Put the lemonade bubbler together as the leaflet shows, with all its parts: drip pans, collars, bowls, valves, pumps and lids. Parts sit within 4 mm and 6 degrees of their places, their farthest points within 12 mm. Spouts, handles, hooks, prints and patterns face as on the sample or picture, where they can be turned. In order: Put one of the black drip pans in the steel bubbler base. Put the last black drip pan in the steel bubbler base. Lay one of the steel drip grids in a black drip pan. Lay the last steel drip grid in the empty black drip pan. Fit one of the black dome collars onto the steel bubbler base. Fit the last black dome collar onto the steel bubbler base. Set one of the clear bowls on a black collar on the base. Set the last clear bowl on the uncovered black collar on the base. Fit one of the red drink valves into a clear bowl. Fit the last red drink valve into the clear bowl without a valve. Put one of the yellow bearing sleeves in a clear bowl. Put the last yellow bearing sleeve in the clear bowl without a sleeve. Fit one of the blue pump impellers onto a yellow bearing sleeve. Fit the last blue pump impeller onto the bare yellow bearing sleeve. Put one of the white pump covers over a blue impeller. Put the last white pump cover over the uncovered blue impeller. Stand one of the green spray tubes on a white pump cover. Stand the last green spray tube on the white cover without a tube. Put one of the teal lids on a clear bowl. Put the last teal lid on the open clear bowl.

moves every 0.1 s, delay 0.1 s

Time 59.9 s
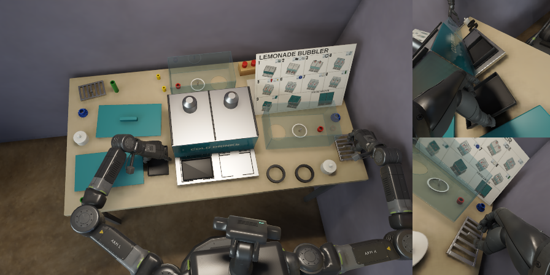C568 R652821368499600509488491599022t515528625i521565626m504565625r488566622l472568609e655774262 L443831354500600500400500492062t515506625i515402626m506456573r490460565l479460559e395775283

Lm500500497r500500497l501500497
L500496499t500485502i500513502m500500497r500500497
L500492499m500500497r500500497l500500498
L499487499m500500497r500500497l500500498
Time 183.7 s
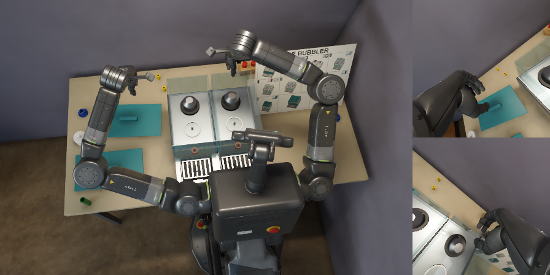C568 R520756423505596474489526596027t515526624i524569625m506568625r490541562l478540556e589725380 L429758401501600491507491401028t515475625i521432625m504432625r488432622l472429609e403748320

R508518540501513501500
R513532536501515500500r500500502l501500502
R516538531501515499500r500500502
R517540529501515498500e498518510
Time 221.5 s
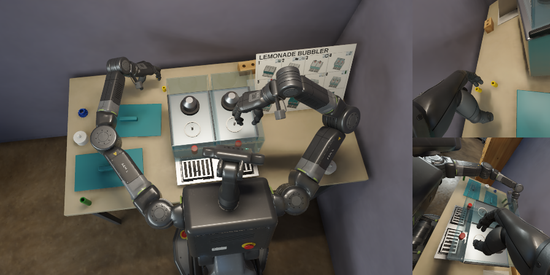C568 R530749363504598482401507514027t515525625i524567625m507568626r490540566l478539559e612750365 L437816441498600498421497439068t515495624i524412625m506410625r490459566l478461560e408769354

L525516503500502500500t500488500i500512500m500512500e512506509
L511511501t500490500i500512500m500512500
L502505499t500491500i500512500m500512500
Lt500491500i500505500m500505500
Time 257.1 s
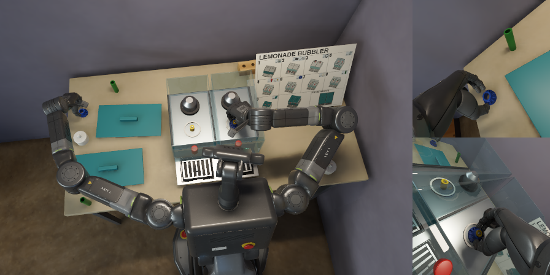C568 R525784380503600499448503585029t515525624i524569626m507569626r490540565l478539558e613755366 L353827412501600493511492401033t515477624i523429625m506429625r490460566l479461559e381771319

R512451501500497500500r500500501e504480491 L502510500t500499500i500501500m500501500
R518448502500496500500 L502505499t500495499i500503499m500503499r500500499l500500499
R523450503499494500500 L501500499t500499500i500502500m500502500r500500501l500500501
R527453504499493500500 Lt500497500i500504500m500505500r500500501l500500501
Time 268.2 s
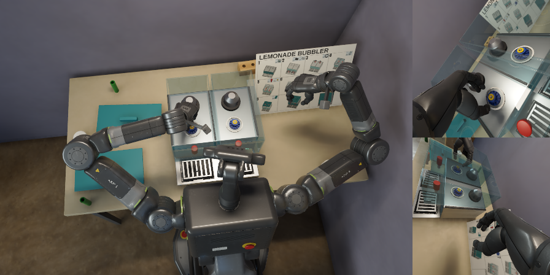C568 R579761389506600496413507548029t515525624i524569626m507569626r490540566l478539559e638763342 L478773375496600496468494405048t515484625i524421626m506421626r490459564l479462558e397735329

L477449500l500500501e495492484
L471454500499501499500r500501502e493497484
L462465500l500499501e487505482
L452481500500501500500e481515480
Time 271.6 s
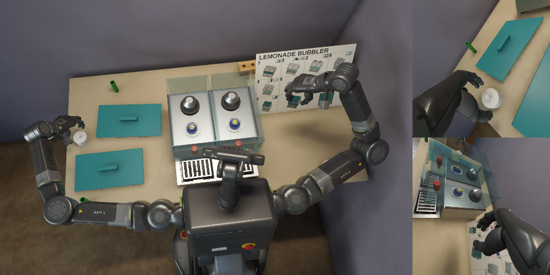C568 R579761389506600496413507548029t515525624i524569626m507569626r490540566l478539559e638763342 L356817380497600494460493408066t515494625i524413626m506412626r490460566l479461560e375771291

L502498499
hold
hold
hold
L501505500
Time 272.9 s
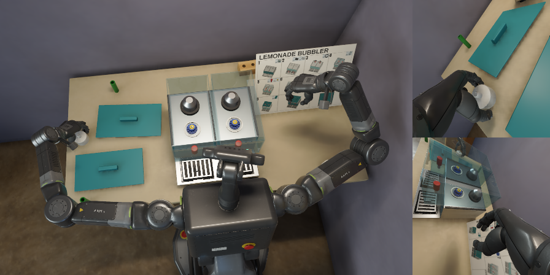C568 R579761389506600496413507548029t515525624i524569626m507569626r490540566l478539559e638763342 L357830380497600494460493409060t515490625i524414626m506415625r490460566l479461559e375773291

Ll500500501
Lt500497500i500504500m500505500r500500501l500500501
Lt500496500
Lt500496500i500504500m500505500
Lt500501500i500505500m501500500
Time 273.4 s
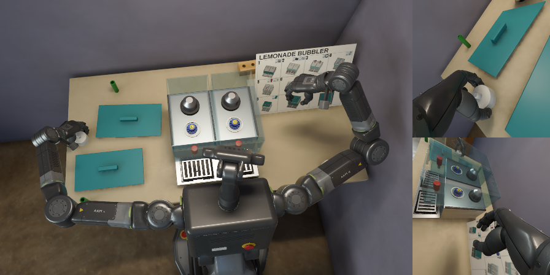C568 R579761389506600496413507548029t515525624i524569626m507569626r490540566l478539559e638763342 L357830380497600494460493409054t515488625i524419626m506419625r490460566l479461560e375773291

Li500505500
Li500501500m500501500
Lt500493500i500501500m499503500r500500499l500500499
Lt501488499i499503499m499505499r500500497l501500497
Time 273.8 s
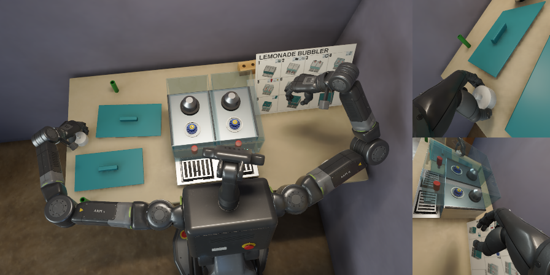C568 R579761389506600496413507548029t515525624i524569626m507569626r490540566l478539559e638763342 L357830380497600494460493408053t515489625i524421626m506420625r490460566l479461559e375773291

Lt501485498i499505499m500506498
Lt501487498i499506499m500507498r500500497l501499497
L500497500t500487498i500508499m500508498r500500497
L500493500m500508499r500500497l500500498
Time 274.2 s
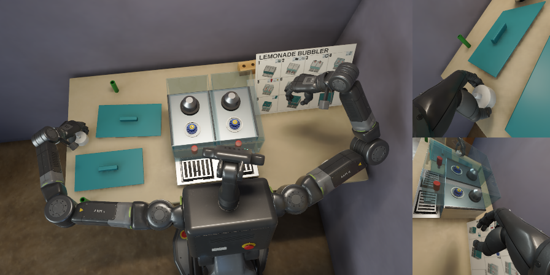C568 R579761389506600496413507548029t515525624i524569626m507569626r490540566l478539559e638763342 L357830380497600494460493408050t515486624i524421625m506420625r490460562l479460556e375773291

L501488499r500500497l500500498
L501485499r500500497l500500498
L501486499
L501490500r500499498l500499498
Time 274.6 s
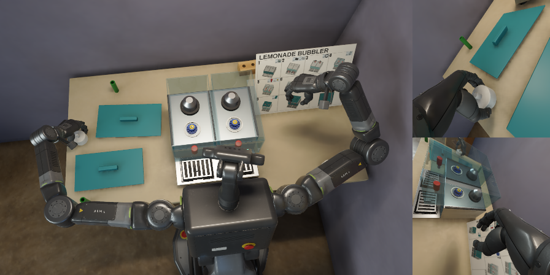C568 R579761389506600496413507548029t515525624i524569626m507569626r490540566l478539559e638763342 L357826380497600494460493408050t515487624i524421625m506421625r490460559l479460554e375772291

L501494500
hold
L500498499r499499499l500499499
hold
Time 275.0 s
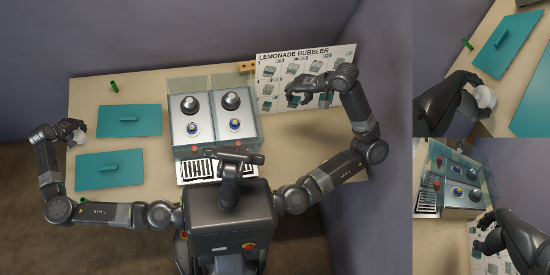C568 R579761389506600496413507548029t515525624i524569626m507569626r490540566l478539559e638763342 L357824380497600494460493408050t515487624i524422625m506421625r491459558l479459552e375772291

hold
L508493499r500499499
L516487499
L528477499
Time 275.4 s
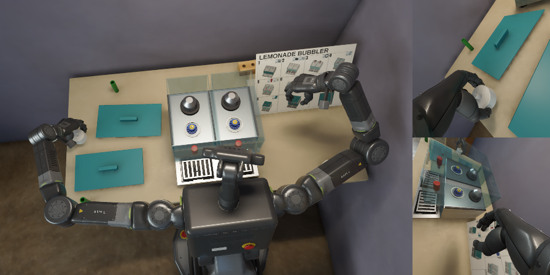C568 R579761389506600496413507548029t515525624i524569626m507569626r490540566l478539559e638763342 L358822380497600494460493409050t515487624i524422625m506421625r490458556l478458551e375772290

L538470498
L544465498500499500500
L546465498
L546465498500499500500
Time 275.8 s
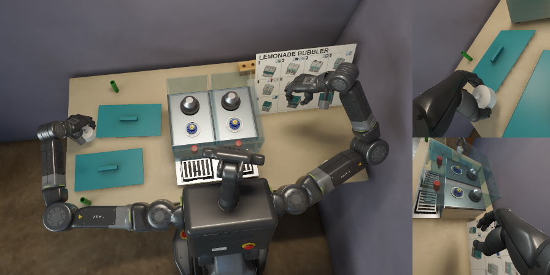C568 R579761389506600496413507548029t515525624i524569626m507569626r490540566l478539559e638763342 L374810379497600494461493408050t515487624i524422625m506421625r490458556l478458551e375772286

L545465498
L546464498500499499500
L545464499
L545465499500499500500
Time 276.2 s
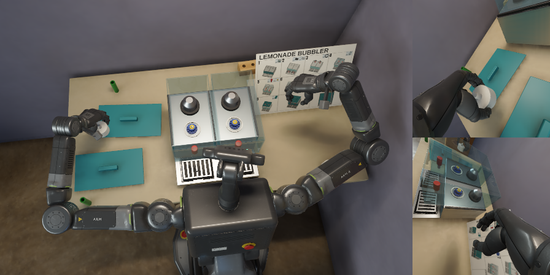C568 R579761389506600496413507548029t515525624i524569626m507569626r490540566l478539559e638763342 L393796379497600494462493408050t515487624i524422625m506421625r490458556l478458551e375770288

Re501500500 L545465498e501485516
L545465498e503483518
L545464498500499500500e504480522
L546465498e505478524
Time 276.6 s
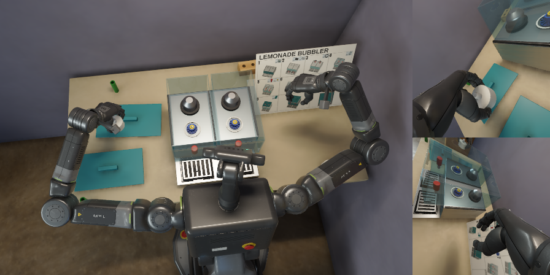C568 R579761389506600496413507548029t515525624i524569626m507569626r490540566l478539559e638764342 L414780378496600494464493407050t515487624i524422625m506421625r490458556l478458551e376763296

L546464499
L546464498500499499500
L545465497
L545465498500499500500
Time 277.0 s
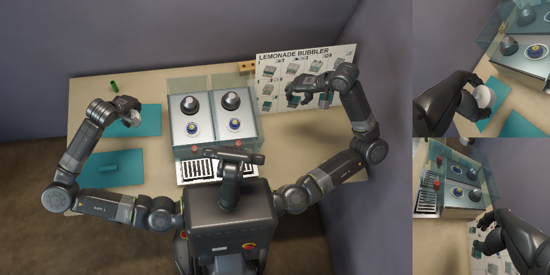C568 R579761389506600496413507548029t515525624i524569626m507569626r490540566l478539559e637764342 L431767377497600494465493407050t515487624i524422625m506421625r490458556l478458551e380752307

L545465498e518466525
L547468498500499500500
L548472498
L551481498
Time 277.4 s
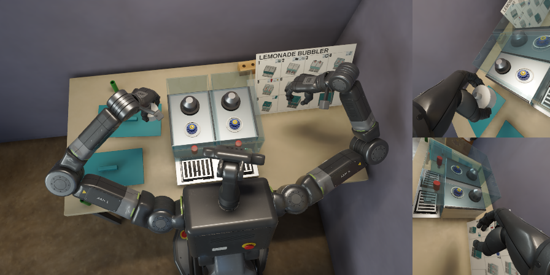C568 R579761389506600496413507548029t515525624i524569626m507569626r490540566l478539559e637764342 L451753376496600494466493406050t515487624i524422625m506421625r490458556l478458551e389738317

L553492498501499500500e526474523
L548511498e521482518
L539528497500499499500
L528542498
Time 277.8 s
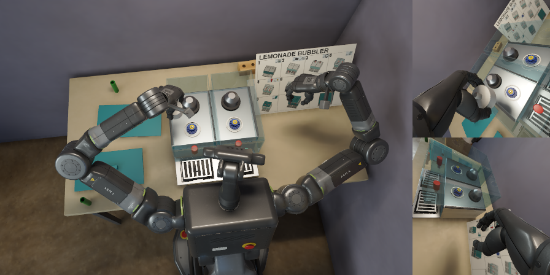C568 R579761389506600496413507548029t515525624i524569626m507569626r490540566l478539559e637764342 L472754375496600494467493406050t515487624i524422625m506421625r490458556l478458551e398731326

L520548499
L515546498e502509512
L512538498e503506510
L507525498
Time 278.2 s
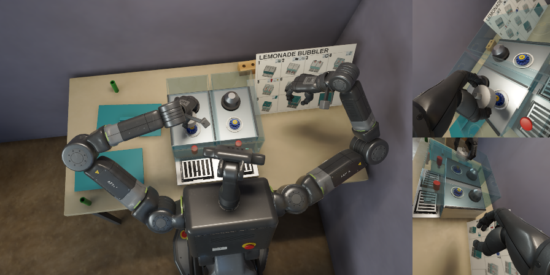C568 R579761389506600496413507548029t515525624i524569626m507569626r490540566l478539559e637764342 L481775375497600494468493406050t515487624i524422625m506421625r490458556l478458551e399734331

L503515498
L499506499
hold
L499499499
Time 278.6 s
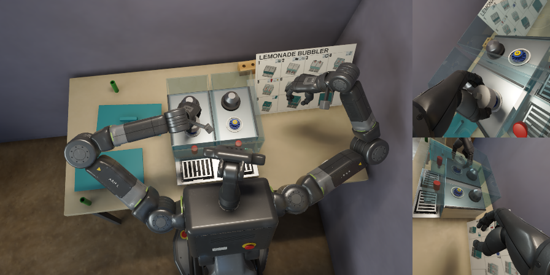C568 R579761389506600496413507548029t515525624i524569626m507569626r490540566l478539559e638764342 L482779375497600494468493406050t515487624i524422625m506421625r490458556l478458551e399735332

hold
hold
Lt502486499i498507500r500499499
hold
L498499499
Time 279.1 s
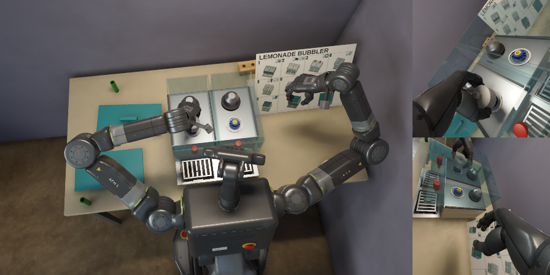C568 R579761389506600496413507548029t515525624i524569626m507569626r490540566l478539559e638764342 L482779375497600494468493406050t516487624i523421626m506421625r490457556l478458551e399735332

hold
L498499499
Lt500486498i499507499m501507498
hold
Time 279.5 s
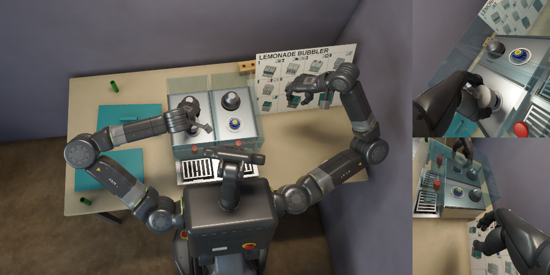C568 R579761389506600496413507548029t515525624i524569626m507569626r490540566l478539559e638764342 L482779375497600494468493406050t516487624i523422626m506421625r490457556l478458551e399735332

hold
L499502500498499501500
L499506501495499502500
L499511502491500503500
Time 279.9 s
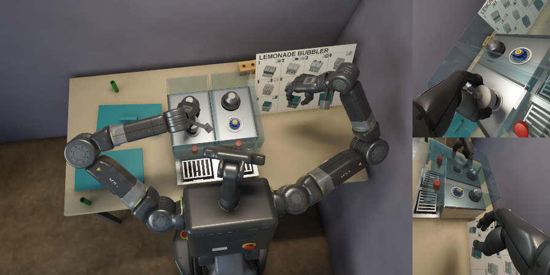C568 R579761389506600497413507548029t515525624i524569626m507569626r490540566l478539559e638763342 L482780375496599491469490406050t516487624i523422626m507421625r490457556l478458551e400735333

L499514502489500503500
L499512502490500502500t499486499
L499507501494500501500
L500505499497500500500
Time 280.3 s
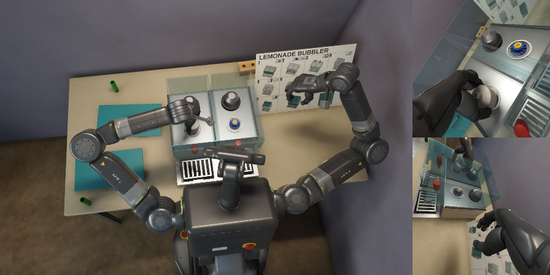C568 R579761389506600496413507548029t515525624i524569626m507569626r490540566l478539559e638764342 L481786376492597477469476408050t515487625i523422626m507421625r490457556l478458551e402737337

L500505499500500500500
L500504500502500500500
L500502501505500499500
L499502498509500497500
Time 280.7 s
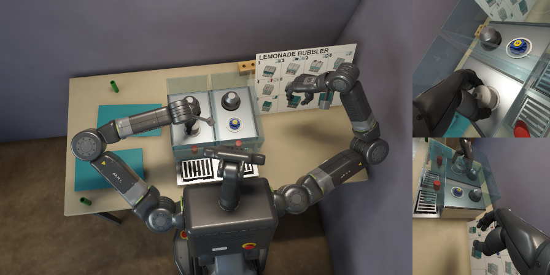C568 R579761389506600496413507548029t515525624i524569626m507569626r490540566l478539559e638763342 L482787376493598480469478408051t514487625i523422626m507421625r490457556l478458551e402738338

L499502495512500496500
L500502494510500496500e492501490
L501501494507500497500
L500500496504500499500
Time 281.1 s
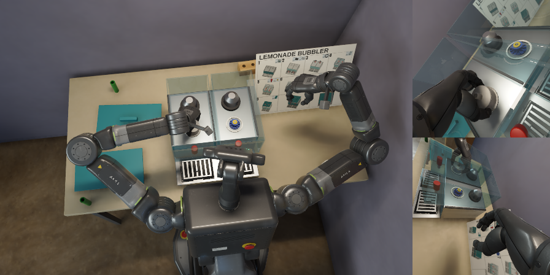C568 R579761389506600496413507548029t515525624i524569626m507569626r490540566l478539559e638764342 L482789375498600493468493406051t514488625i523422625m507421625r490457556l478458551e398739334

L498500499
L497500500
hold
hold
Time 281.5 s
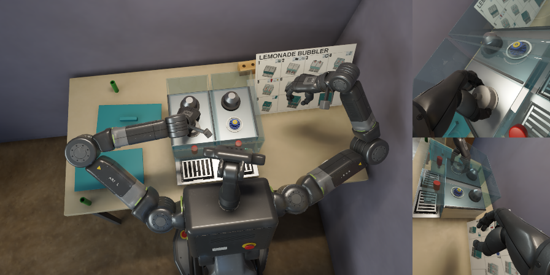C568 R579761389506600496413507548029t515525624i524569626m507569626r490540566l478539559e638764342 L482789375498600494468494405050t514487625i523422625m507421625r490457556l478458551e398739333

Lt502485498i500506499m500506499
hold
Lt501493500i500503500m500503500
L500498499t499501500i499501500m500501500
Lt499502500i499500500m500500499
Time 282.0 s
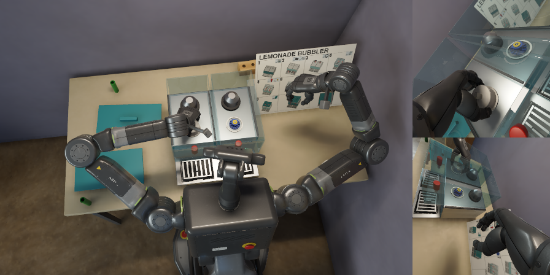C568 R579761389506600496413507548029t515525624i524569626m507569626r490540566l478539559e638764342 L482789375498600494468494405053t515489625i523421626m507421625r490457556l478458551e398739333

L499498499t499502500i499499500m500499500
Lt500501500i500498500m500498500
Lt500502500i500497500m500497500
Lt500503500i500494500m500495500r500502504l500502502
